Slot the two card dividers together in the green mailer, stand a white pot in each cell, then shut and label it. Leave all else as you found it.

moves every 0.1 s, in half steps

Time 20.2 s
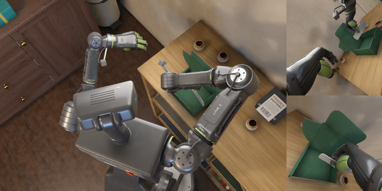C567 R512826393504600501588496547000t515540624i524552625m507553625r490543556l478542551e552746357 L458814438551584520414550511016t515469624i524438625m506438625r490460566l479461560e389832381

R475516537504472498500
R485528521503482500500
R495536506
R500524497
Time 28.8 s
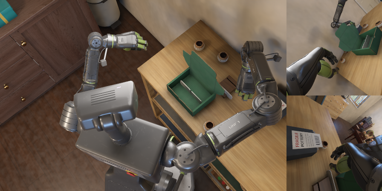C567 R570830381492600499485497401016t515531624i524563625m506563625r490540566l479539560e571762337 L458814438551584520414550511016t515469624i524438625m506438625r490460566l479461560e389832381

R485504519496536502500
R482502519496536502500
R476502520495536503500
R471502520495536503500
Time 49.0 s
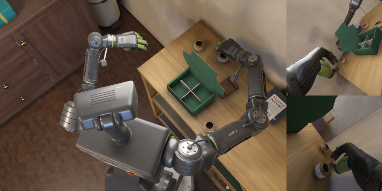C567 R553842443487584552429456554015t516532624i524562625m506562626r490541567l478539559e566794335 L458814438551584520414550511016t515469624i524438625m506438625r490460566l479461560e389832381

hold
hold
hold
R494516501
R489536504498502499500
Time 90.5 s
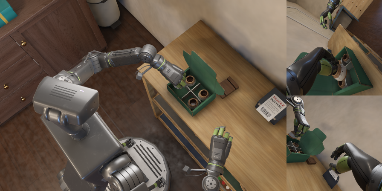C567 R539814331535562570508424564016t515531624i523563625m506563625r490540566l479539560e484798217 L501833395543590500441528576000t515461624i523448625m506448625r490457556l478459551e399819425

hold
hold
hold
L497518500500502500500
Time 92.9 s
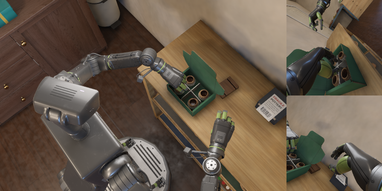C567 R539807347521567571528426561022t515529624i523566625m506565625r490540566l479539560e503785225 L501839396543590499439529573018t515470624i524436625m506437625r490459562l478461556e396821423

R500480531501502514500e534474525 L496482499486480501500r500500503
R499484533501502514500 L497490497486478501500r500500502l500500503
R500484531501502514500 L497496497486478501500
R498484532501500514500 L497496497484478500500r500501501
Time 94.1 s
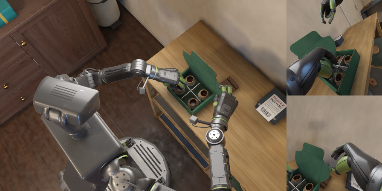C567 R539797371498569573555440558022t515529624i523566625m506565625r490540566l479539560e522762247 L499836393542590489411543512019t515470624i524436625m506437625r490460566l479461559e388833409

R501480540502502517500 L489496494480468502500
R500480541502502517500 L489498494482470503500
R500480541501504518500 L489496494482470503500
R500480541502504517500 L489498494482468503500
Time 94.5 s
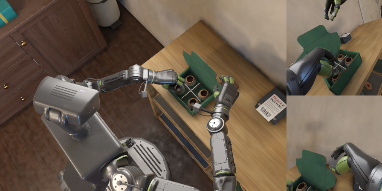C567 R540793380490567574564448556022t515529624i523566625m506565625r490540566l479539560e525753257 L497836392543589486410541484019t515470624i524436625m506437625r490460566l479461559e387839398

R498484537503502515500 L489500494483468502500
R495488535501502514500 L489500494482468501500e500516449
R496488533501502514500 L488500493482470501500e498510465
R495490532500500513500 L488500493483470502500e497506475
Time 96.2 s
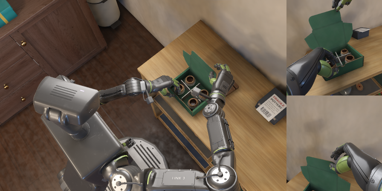C567 R536794394482564575571455555015t515532624i523562626m506562625r490540566l479539560e527745275 L494842390548586484425531442012t515467624i524439625m507441625r490460566l479461559e383843386

R475518524t500504500i500495500m500496500 L496522502t500496500i500504500m500505500
R483514517i500495500m500496500 L497518500i500504500m500505500
Rt500504500i500494500m500495500 Lt500496500i500504500m500505500
R497500500t500504500i500494500m500495500 Lt500496500i500504500m500505500
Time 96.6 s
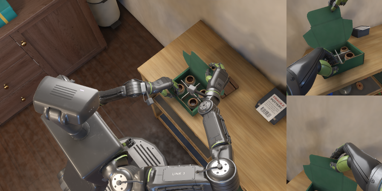C567 R532797398482564575571455555006t515536624i524556626m506557625r490540566l479539560e527747280 L494846390548586484425531442003t515463624i524444625m506446626r490460566l479461559e381843385

Rt500499500i500499499m500495500 Lt500496500i500505500m500501500
R493500497508500491500i500500499m500495500 Lt500499500i500501500m500502499
R486500491516500477500t500506498i499494498m500499499 Lt501491497i499504498m499506497r500500498l500500499
R482500488521500471500t501515495i498490497m500496497r500500498l500500498 Lt502483493i498508496m499510495r500500497l500500497
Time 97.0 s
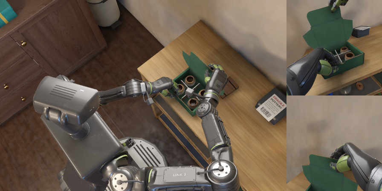C567 R531798397487560579567447552003t515536624i524556626m506552625r490540566l479539560e528751278 L494846390548586484425531442000t515461625i524445626m507447626r490460566l479461559e381843385

R480502486524500470500t502522492i497486496m499494496r500500497 Lt503480491i497510495m499511494l501500497
R482504488524500470500t502522491i497486495m499494496l501500497 Lt502480492i497511496m499511494r500500497
R482504488524500470500t501521492r500500497 Lr500500497l501499498
R482504488522500469500t501520492i497485494r500500497l501501497 Lm498512494l500500498
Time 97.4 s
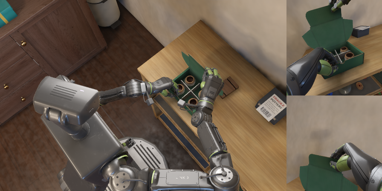C567 R528798394499547588553425540000t516538624i525556627m505550623r490540563l479539557e529762276 L494846390548586484425531442000t516460624i523446625m508448626r490460562l479461556e381843385

R480506486522498469500i496485494m500496498 Lr500500497l500500498
R480510486522498469500r500500497l500500498 Ll500500498
R479512485524500470500t499521492m500497499l500500498 Li498510496r500499497l500499498
R479518485524500470500t498520492i496483493r500501497l500500498e499538514
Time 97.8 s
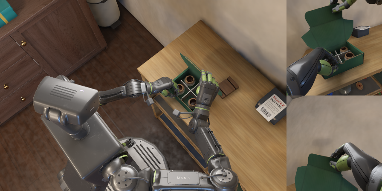C567 R525800391508531595535410527000t517539624i524557627m506550623r490540559l479539554e529771276 L494846390548586484425531442000t516460624i523446625m509448626r490460559l479460553e381843385

R480522486522500469500e498534522 L497498500
R483524489519500474500r500501498l500501498 Lr500499499l500499498
R487526494515498479500e494540513
R491528495512498482500t498518493m500495497r499501499e492546507
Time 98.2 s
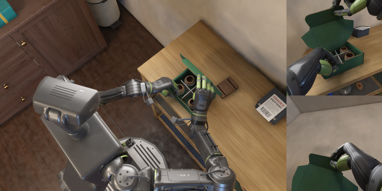C567 R521803389512514598517402512000t516540624i524556627m506551624r490541557l479540552e529778280 L494846390548586484425531442000t516460624i523446625m509448626r490459557l478459551e381843385

R493530497511500483500e491544511 Lm496512493r500499499
R497532500510500485500t498516493m500493496r500501499l500501500
R500530503507500488500
R503528505505500491500i497486494r500501499
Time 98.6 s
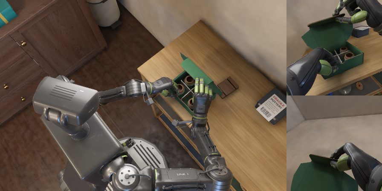C567 R521808388513504599506400504000t515540624i524553626m507552624r490542556l478541551e527786283 L494846390548586483425531442000t515460624i523446625m505449626r490458556l478459551e381843385

R506526505503502493500t500517493i497488495 Lm501511494r499499499
R509524508502502494500t501518493i497490496
R509524508502500494500
R508518506
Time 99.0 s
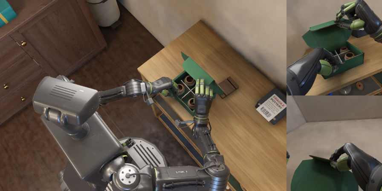C567 R522812390513499599500400499000t514539624i524551625m507554624r490543556l478542551e526790286 L494846390548586484425531442000t516460624i523446625m509448626r490457556l478459551e381843385

Ri498492497m498489495
hold
Lt500481492i498509496m496512493
Rt504517493i498494497m500489495
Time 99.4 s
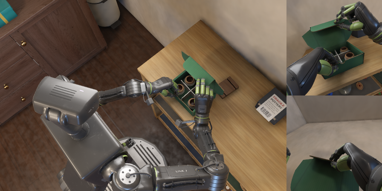C567 R522813390513499599499400499000t512539624i524550625m506555624r490543556l478542551e525791287 L494846390548586484425531442000t516460624i523446625m508448626r490457556l478459551e381843385

R500512500497500500500t502508498i499497499m500495498
R498520499497498500500t500499500i500501500m500501500 Lm501511494
R499524502496496502500t499497500i500502500m499502500
R502522504t500495500i500504500m499503500
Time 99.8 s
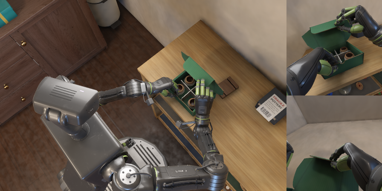C567 R522816390512499599499400499003t512538624i524553626m506560626r490543556l478542551e525792288 L494846390548586484425531442000t515460624i523446625m506448626r490457556l478459551e381843385

R502520507t501489500i501514501m500507499r500498502l500499502
R502520507t502492500i500515500m500506498r500498506l500499503
R502518507i499512498m500503497r500500505l501497504
R504516508i499503499m500499498r500500503l501499505
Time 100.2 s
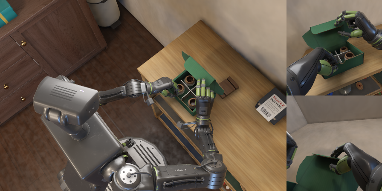C567 R523819390511499599499400499026t514529624i524567625m506573626r490541561l478540554e524795289 L494846390548586484425531442000t515460624i523446625m507448626r490457556l478459551e381843385

R505514507i499498500m500495498r500500502
R503510505m500492499r500500502l500500503
R501506506t501500500m500490498r500500502e500498510
Rm499489498r500500502l500500502
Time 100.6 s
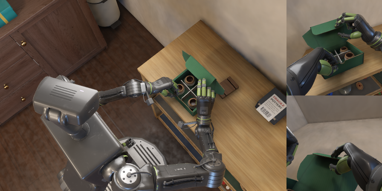C567 R524821391511499599499400499027t514528624i524566625m507574626r490541563l478539558e523795291 L494846390548586484425531442000t515460624i523446625m507448626r490457556l478459551e381843385

Rm499488497r500500502 Lt500481492i499509496m498512493
R500502503m499488497
Rm499489497r500499501
Rr500499501
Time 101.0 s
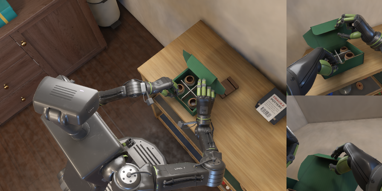C567 R524821391511499599499400499023t515528624i523565625m506567625r490541565l478539560e523795291 L494846390548586484425531442000t515460624i524446625m509448626r490457556l478459551e381843385

Rm500492498
hold
hold
Rm500496499
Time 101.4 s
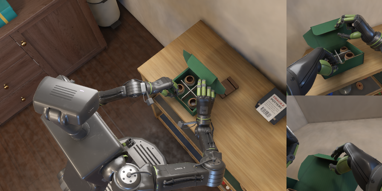C567 R524821391511499599499400499021t515529624i523565625m506564624r490540566l478539560e523795291 L494846390548586484425531442000t515460624i524446625m509448626r490457556l478459551e381843385

R497494497497500503500 Lt500489496i499505498m497507496
R484478487494502508500m499497499 L497496500t500499500i500501500m500501500
R472466477491502511500m499498499 L497494500t500502500i500498500m501498500
R464464468492500509500m499499499 L498494499t500504500i500496500m501496500
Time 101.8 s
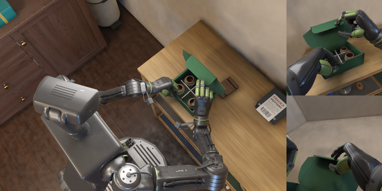C567 R521818389512504599504400503021t515529624i523565625m506564624r490540566l478539560e525792286 L494846390548586484425531442001t516462625i524445625m509447626r490457556l478459551e381843385

R462470464492498509500m500500499e511472458 L498488499t500509500i500491500m501487500r500501502l500501501
R467476461491498514500m500501500e508472458 L498476499t500511500i500489500m500486500r500501504l500501503
R485484462488498521500 L498462506498500499500t500507500i500494500m499491499l501502506
R510490472486498527500m500501501 L499450520493500497500m497497499r500501506
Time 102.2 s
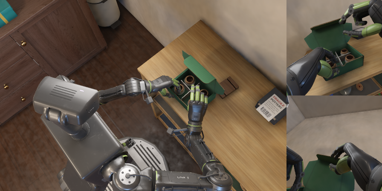C567 R515813381510512599515402510021t515529624i523565625m506564624r490540566l478539560e527786276 L494841390548586483425531441023t515472624i524435625m509434626r490458559l478460554e383843386

R525496482482496532500m501501501e499482450 L496446543485502496500m498501500r500500504
R531498484481496533500e497480449 L495446573477504494500r500499503l500500502
R532498482482496532500 L494448593468504492500r500500502l500500502
R531498484482496532500 L495448599466504491500m499500500
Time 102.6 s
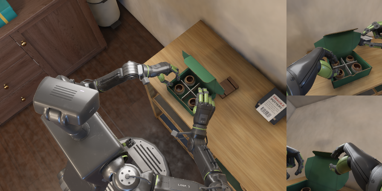C567 R521814376502527596537410524021t515529624i523565625m507565625r490540566l478539560e526781265 L493830403551580468425524439023t515472624i524435625m507435626r490458564l478461558e385838399

R533498485481498533500 L496446597466504491500l501500502
R534496484481498533500 L499444597467506494500r500501501
R535494482484496533500 L504446596467506494500
R537494483484496533500 L511450594467506494500r500501501
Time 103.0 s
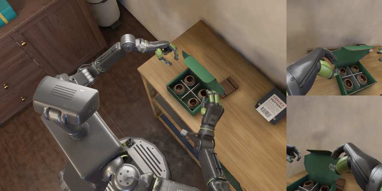C567 R529814373491539592557426537021t515529624i523565625m507565625r490540566l478539560e526775257 L494818424553567448423512437023t515472624i524435625m506435626r490459565l479461560e387830414

R540492486482496532500 L520464586467504494500
R541488487482496532500e497464482 L533484570468500495500r500500501
R543488488484496533500 L539504544475498495500
R542490490484494533500 L533516506487500497500
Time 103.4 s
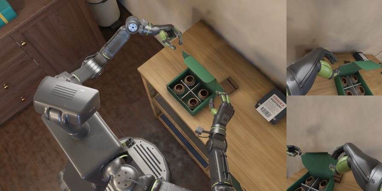C567 R537813371477547585571448547021t515529624i523565625m507565625r490540566l478539560e524768253 L500814439555551434422501437023t515472624i524435625m506434626r490460566l479461560e397825420

R539490493485494531500 L523516485
R537492499483496530500 L510508485
R535494505483496530500e510458532 L501500496500498500500
R535498511483496530500e514432555 L497498500
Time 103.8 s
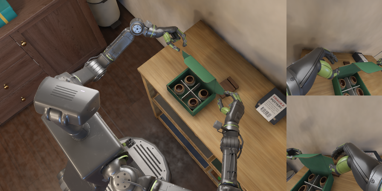C567 R545812370462550578578472556021t515529624i523565625m507565625r490540566l478539560e525762254 L504816437555550433422500437023t515472624i524435625m506434626r490460566l479461560e399825418

R534498515482496529500e514422575
R533500516482496529500e508432579
R525502517484496526500e506460569
R504510521489498517500e506496543 L497498497
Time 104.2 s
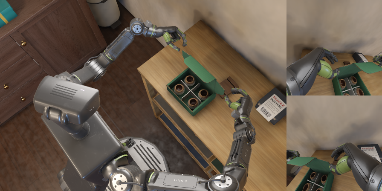C567 R552812373449551570579496561021t515529624i523565625m507565625r490540566l478539560e527749270 L504816437555549433423500437023t515472624i524435625m506434626r490460566l479461560e398825418

R485516524e506520521
R485510516500500503500e505520509
R492502507e502508507
R497498500500500500500e500502503
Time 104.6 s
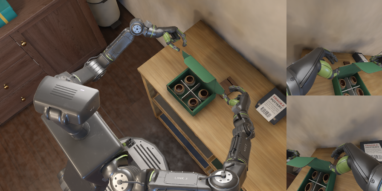C567 R550815377447550569579500561021t515529624i523565625m507565625r490540566l478539560e528752272 L504816437555550433423500437023t515472624i524435625m506434626r490460566l479461560e398825418

hold
hold
R488504511500498500500t500504500i500496500m500496500 L501504486502502501500t500495500i499505500m500506500
R481510523500496500500e504520514 L505510471
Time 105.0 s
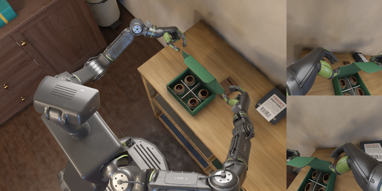C567 R550815378447550568579500562020t515529624i523565625m507564625r490540566l478539560e528752273 L504817436554550433422500437021t515471624i524436625m506436626r490460566l479461560e398826418

R476516527500496500500i500495500m500495500e505532509 L511516468500502500500i500505500m500506500
R478516524t500503500i500495500m500495500e505534509 L514516473t500496500i500505500m500506500
R486508514t500503500i500495500m500495500e502518507 L511510483t499496500i500505500m500506500
Ri500495500m500495500e500506503 Lt499496500i500505500m500506499
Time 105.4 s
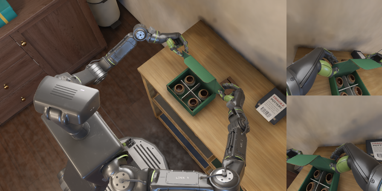C567 R546819383445550567578500563009t515534624i524558625m507558625r490540566l478539560e529758274 L507820431554550432422500438007t515466624i524443625m506444626r490460566l479461560e399828415

Rt500503500i500495500m500495500 Lt500496500i500505500m500506499
R497498497500502500500t500503500i500495500m500495500 L496496499500498500500t500496500i500505500
R494500498500510500500t500503500i500495500m500495500 L494498498500490500500t500495500i500504500m501500500
R490500497500520500500t500504500 L492498494500480500500t501495498i499502499m500502498
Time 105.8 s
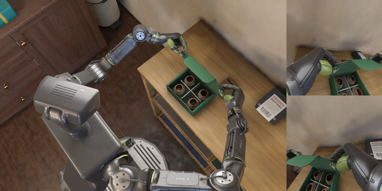C567 R546819383448550569580500560001t515536624i524553626m507553626r490540566l478539560e529760272 L507820431556550434424500435001t515463625i524448626m506447626r490460566l479461560e399828414

R488500496500526500500t500503499i500498499m499498499 L491498492502476501500t501490496i499504498m500505497r500500497l500500498
R485500496500524500500t501508497i499497498m499497497r500500498l501500498 L492498494502476501500t502487495i498506497m499508496
R488500496500522500500t501513495i498495497m499494496r500500497 L495498493500476500500t502487495r500500497l501500497
R491498495500524500500m499493496l501500497 L495498493498476499500m499509496r500500497l501499497
